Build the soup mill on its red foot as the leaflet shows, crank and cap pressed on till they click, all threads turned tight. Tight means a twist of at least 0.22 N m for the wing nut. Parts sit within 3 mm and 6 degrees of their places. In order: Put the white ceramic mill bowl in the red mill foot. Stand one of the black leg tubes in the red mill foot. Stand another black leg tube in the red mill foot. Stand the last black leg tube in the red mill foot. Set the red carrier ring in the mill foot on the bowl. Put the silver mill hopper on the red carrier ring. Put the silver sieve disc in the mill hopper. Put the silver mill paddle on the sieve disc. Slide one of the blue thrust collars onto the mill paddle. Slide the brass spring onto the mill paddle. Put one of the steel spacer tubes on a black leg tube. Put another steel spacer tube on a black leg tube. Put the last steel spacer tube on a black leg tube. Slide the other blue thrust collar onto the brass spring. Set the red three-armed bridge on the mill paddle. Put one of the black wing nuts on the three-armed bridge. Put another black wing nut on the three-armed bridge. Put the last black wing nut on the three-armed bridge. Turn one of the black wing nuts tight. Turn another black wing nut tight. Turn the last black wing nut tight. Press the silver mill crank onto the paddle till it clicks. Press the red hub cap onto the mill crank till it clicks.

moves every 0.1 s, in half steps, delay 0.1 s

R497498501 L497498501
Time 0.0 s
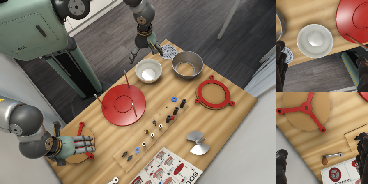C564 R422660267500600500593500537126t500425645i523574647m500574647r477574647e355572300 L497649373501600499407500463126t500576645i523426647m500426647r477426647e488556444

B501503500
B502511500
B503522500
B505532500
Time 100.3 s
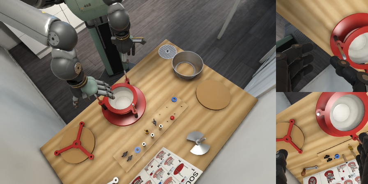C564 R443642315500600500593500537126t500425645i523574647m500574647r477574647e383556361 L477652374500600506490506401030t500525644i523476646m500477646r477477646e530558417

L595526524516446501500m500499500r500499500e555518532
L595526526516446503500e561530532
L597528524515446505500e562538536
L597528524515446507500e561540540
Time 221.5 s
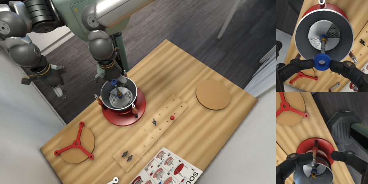C564 R408642328500600500463500593029t500476629i523599633m500522631r477600632e336561340 L461645334496600501591504460023t500521628i523422645m500480630r477422645e527555372

L502508501
L504510501
L504510501e496500499
L501510503
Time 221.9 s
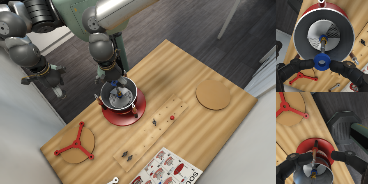C564 R408642328500600500463500593029t500476629i523599633m500522631r477600632e336561340 L461647334496600501591504460023t500521628i523422645m500480630r477422645e526556371

L501508504
L501510504
L501510503
L501510503
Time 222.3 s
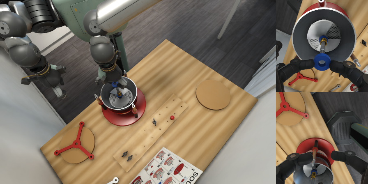C564 R408642328500600500463500593029t500476629i523599633m500522631r477600632e336561340 L461649334496600501591504460023t500521628i523422645m500480630r477422645e526556371

L501510503
L501510503
L501510503
L501510504
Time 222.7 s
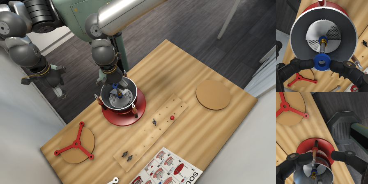C564 R408642328500600500463500593029t500476629i523599633m500522631r477600632e336561340 L461652334496600501591504460023t500521628i523422645m500480630r477422645e526558369

L501510504
L501510503
L501510503
L501510503
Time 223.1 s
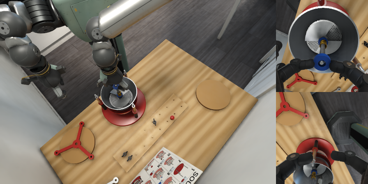C564 R408642328500600500463500593029t500476629i523599633m500522631r477600632e336561340 L461655334496600501591504460023t500521628i523422645m500480630r477422645e526559368

L501510504
L501508504
L501508503
L501510503
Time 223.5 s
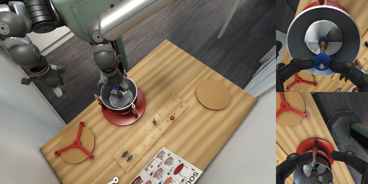C564 R408642328500600500463500593029t500476629i523599633m500522631r477600632e336561340 L461656334496600501591504460023t500521628i523422645m500480630r477422645e526560368

L501510503m500517491
L501510503
hold
hold
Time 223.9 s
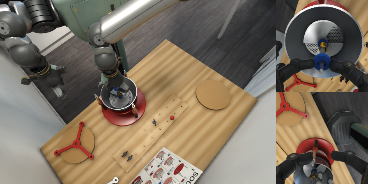C564 R408642328500600500463500593029t500476629i523599633m500522631r477600632e336561340 L461659334496600501591504460023t500521628i523422645m500480630r477422645e526562367

hold
L503514505
L503530505
R501498503 L503534503
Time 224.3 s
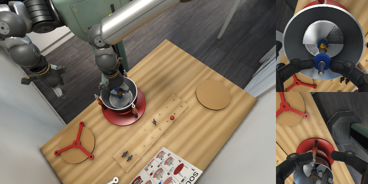C564 R408642328500600500463500593029t500476629i523599633m500522631r477600632e336561340 L461661334496600501591504460023t500521628i523422645m500480630r477422645e526563366

L501528503
L501514503
L501504504500500500500
hold
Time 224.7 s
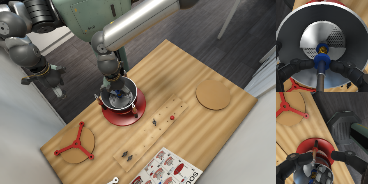C564 R408642328500600500463500593029t500476629i523599633m500522631r477600632e336561340 L461666334496600501591504460023t500521628i523422645m500480630r477422645e526566364

hold
R500518485498510499500 Lt500493498m500513493
R500538466498520499500 Lt500498499m500505498
R501558450500528500500 Lt500501500m500500501
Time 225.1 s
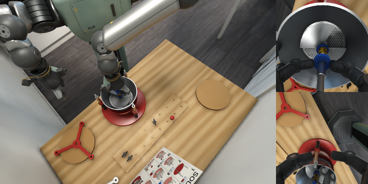C564 R408646324500600500470500595029t500476629i523599633m500522631r477600632e336563338 L461666334496600501591504460024t500522629i523422645m500480630r477422645e526566364

R502568440500534500500e522524465 Lm500499500
R502574435499538502500e524524464 Lt500501500
R502574435497538501500e524528464 Lm500499499
R500576435498538499500e524532465 Lt500503499m500497499
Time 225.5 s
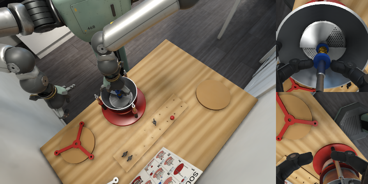C564 R408660312499600501493499600029t500476629i523599633m500522631r477599632e340567332 L461666334496600501591504460027t500523629i523422645m500478631r477422645e526566364

R500576433498538499500 L501494503t500508500i500492496m500493500r500492496
R500574433498538499500 L501474503t500507500i500486493r500486492
R500574433497538501500e524552464 L501452503t500504500i500486492m500496500r500486492
R502572435497538501500 L501440504i500487491r500487492
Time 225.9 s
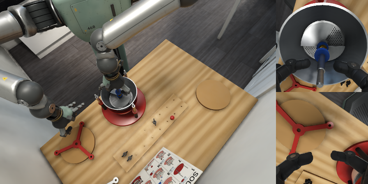C564 R408679295499600501525499597029t500476629i523599633m500522631r477599632e347578323 L461661334496600501591504460039t500529628i523410639m500472631r477411639e527564366

R502574435498538499500e529558467 L502434507i500488491r500490493e497462522
R502572435496538499500e529560469 L511436512t500500501r500491493e504460528
R500570439498536499500 L521440519r500493495
R501554450498528499500 L544448533501500498500i500498498
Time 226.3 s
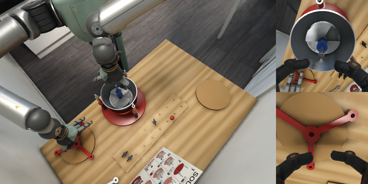C564 R408696281499600501551500586029t500476629i523599633m500522631r477599632e353589316 L463647336496600501591504460040t500530629i523399630m500472630r477400631e529555373

R503536465497520501500 L567458548
R503518484 L575460555
R503502499498504499500 L576460558499500497500e559470571
L574460557e551460585
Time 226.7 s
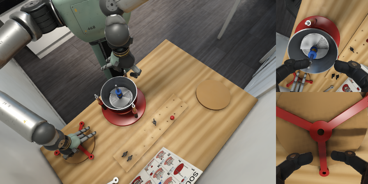C564 R409701275499600500559500580029t500476629i523599633m500522631r477599632e356593314 L479639346497600500591503460040t500529629i523398629m500472630r477398629e543550386

L572460556e551472585
L573460555501500498500
L575462553e546486588
L574462553501500498500e535482595
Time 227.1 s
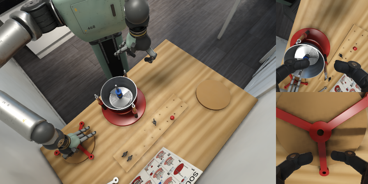C564 R408701276500600500560500580029t500476629i523599633m500522631r477599632e356593314 L492631357498600499591501459040t500529629i523398629m500472630r477398629e552546401

L570464551499500497500e531492587
L556470543
L538480531
L520490517
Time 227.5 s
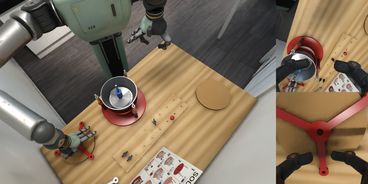C564 R409701276499600500560500580029t500476629i523599633m500522631r477599632e356593314 L507624367499600498591500459040t500529629i523398629m500472630r477398629e561546422

hold
hold
L497498501501500498500
hold
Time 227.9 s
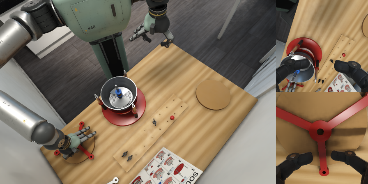C564 R408701276499600500560500580029t500476629i523599633m500522631r477599632e356593314 L507624367500600499591500459040t500529629i523398629m500472630r477398629e561545422

hold
hold
hold
R499510502
R501520503500498500500
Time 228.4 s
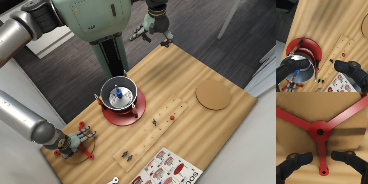C564 R409701276499600500560500580029t500476629i523599633m500522631r477599632e356593314 L507624367500600499591500459040t500529629i523398629m500472630r477398629e560545422

R501526503
R501526503
R499526502
R499522502
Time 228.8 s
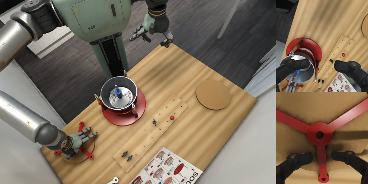C564 R409707276499600500559500581029t500476629i523599633m500522631r477599632e358596313 L507624367500600499591500459040t500529629i523398629m500472630r477398629e560545422

hold
R499502502
Rt500502500m500498500r500503497
Rt500505501m500495500
Rt500505500m500495500
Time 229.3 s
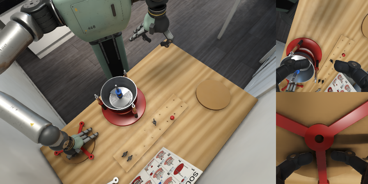C564 R409710276500600500559500581027t500477629i523599633m500521631r477599632e358597313 L507624367500600499591500459040t500529629i523398629m500472630r477398629e560545422

Rt500504500m500495500
Rt500503500m500495500
Rt500503500m500495500
Rt500503500m500495500
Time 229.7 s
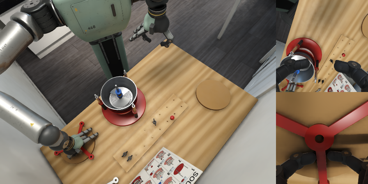C564 R409710276500600500559500581016t500481629i523599633m500515631r477599633e358597313 L507624367500600499591500459040t500529629i523398629m500472630r477398629e560545422

Rt500504500m500495500
Rt500503498i500503497m500494497r500503497
Rt500511492i500501499m500481487r500501499
Rt500518486i500498502m500472476r500498502
Rt500520485i500496503m500470473r500496503
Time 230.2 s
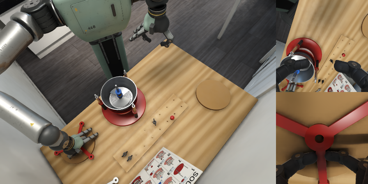C564 R409710276499600500559500581010t500484628i523597634m500512630r477598634e358598313 L507624367500600499591500459040t500529629i523398629m500472630r477398629e560545422

R499496502t500521485i500495504m500468473r500495504
R499482502i500494505r500495504
R499468502i500493505r500494504
R501462503t500521485m500468472r500496502
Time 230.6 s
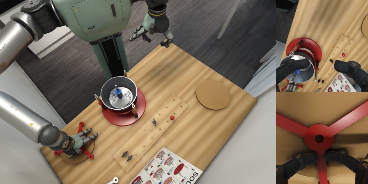C564 R408709276499600500559500581010t500484628i523594637m500512631r477593637e358597313 L507624367500600499591500459040t500529629i523398629m500472630r477398629e560545422

R501466503
R501478503i500497502m500468471r500496502
R501490503r500493504
hold
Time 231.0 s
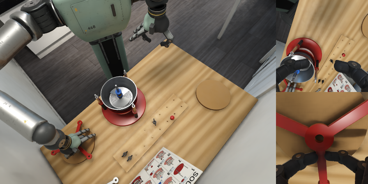C564 R409702276500600500559500581010t500484629i523588640m500512631r477587641e356594314 L507624367500600499591500459040t500529629i523398629m500472630r477398629e560545422

hold
R506472508r500497502
R514444517500502500500
R532428531500504500500
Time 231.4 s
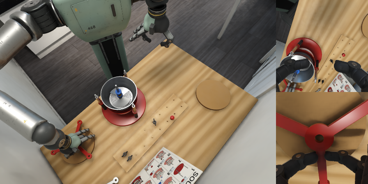C564 R409700276500600500559500581010t500484629i523587641m500512631r477582644e356593314 L507624367500600499591500459040t500529629i523398629m500472630r477398629e560545422

R546424546502504501500r500500499
R550416547502504501500
R547410544500504500500
R546410542500504500500r500497501e525438508
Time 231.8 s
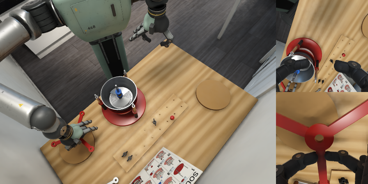C564 R417684284500600500561500579010t500484629i523587641m500512631r477580644e356586316 L507624367500600499591500459040t500529629i523398629m500472630r477398629e560545422

R547412542502504501500e536422511
R550412547502504501500e538424514
R553418552502504501500e539430516
R560426557502504501500e545436516
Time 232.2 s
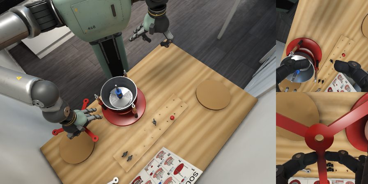C564 R428665293500600500564500577010t500484629i523587641m500512631r477578645e361571318 L507624367500600499591500459040t500529629i523398629m500472630r477398629e560545422

R563438560502506501500e549450511
R568448563502506501500e555452513
R573456567503506499500e560452517
R576468570503506499500e563466512
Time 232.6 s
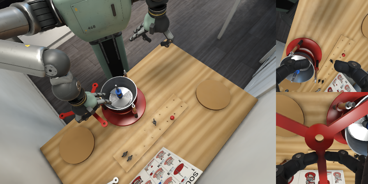C564 R444650308499600501567500574010t500484629i523587641m500512631r477577645e375556323 L507624367500600499591500459040t500529629i523398629m500472630r477398629e560545422

R576478572502506501500e566482504
R574490572502506501500e571492500
R571500567501506498500e570498499
R558506556501506498500e559502500
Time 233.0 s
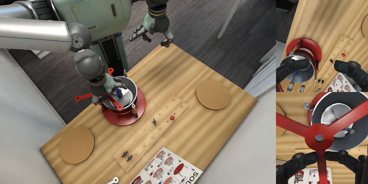C564 R460646323499600502571499571010t500484629i523587641m500512631r477577645e390553324 L508624367500600499591500459040t500529629i523398629m500472630r477398629e560545422

R541506542
R521502521
hold
hold
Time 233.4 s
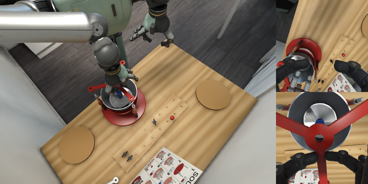C564 R468648331500600502572499569010t500484629i523587641m500512631r477577645e396553324 L508624368500600499591500459040t500529629i523398629m500472630r477398629e560545422

hold
hold
hold
R497502503502502501500
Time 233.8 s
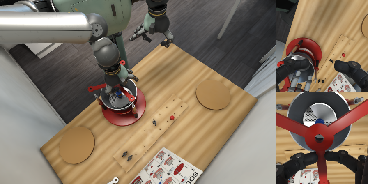C564 R468648330500600502572498569010t500484629i523587641m500512631r477577645e396553324 L508624367500600499591500459040t500529629i523398629m500472630r477398629e560545422

R497506503
R497508501502500501500
R496510501
R497510501
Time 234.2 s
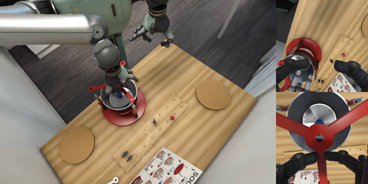C564 R468650331500600503573498569010t500484629i523587641m500512631r477577645e396555323 L508624367500600499591500459040t500529629i523398629m500472630r477398629e560545422

R497508501
R497508501t500521486m500468470
R497508501
R497510501
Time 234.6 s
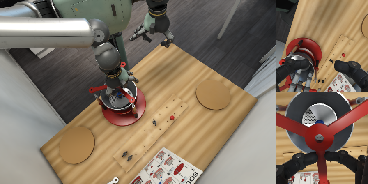C564 R468652330500600503573498569010t500484629i523587641m500512631r477577645e396556322 L508624367500600499591500459040t500529629i523398629m500472630r477398629e560545422

R497510501
R497510503
R499510504
R499508502
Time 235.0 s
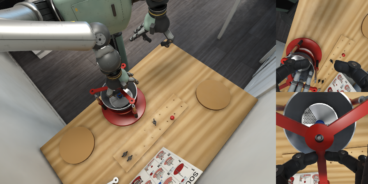C564 R468654330500600503573498569010t500484629i523587641m500512631r477577645e397557322 L508624367500600499591500459040t500529629i523398629m500472630r477398629e560545422

R497508501
R497510501
R497510501
R497508501
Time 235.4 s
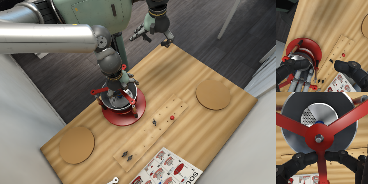C564 R468657331500600503572498569010t500484629i523587641m500512631r477577645e397559321 L508624367500600499591500459040t500529629i523398629m500472630r477398629e560545422

R497508501
R497510501
R497510501
R497508503
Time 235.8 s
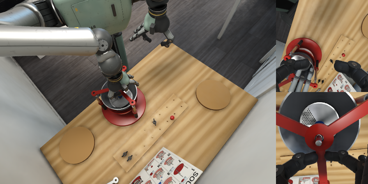C564 R468659330500600503573498569010t500484629i523587641m500512631r477577645e398560320 L508624367500600499591500459040t500529629i523398629m500472630r477398629e560545422

R497508503
R497510501
R499510502
R499508502e504502499
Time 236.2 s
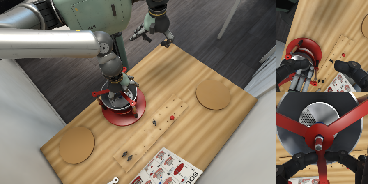C564 R468662331500600504572498569010t500484629i523587641m500512631r477577645e399561319 L508624367500600499591500459040t500529629i523398629m500472630r477398629e560545422

R497508501e504502499
R497510501e503504497
R497510501
hold
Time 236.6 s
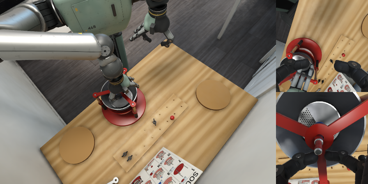C564 R468664330500600503572498569010t500484629i523587641m500512631r477577645e399562319 L508624367500600499591500459040t500529629i523398629m500472630r477398629e560545422

hold
hold
R497510503
R497518503
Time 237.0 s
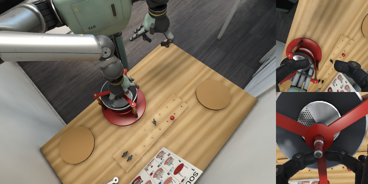C564 R468665330500600503572498569010t500484629i523587641m500512631r477577645e400563318 L508624367500600499591500459040t500529629i523398629m500472630r477398629e560545422

R497512501
R499502502
Rm500467469
hold
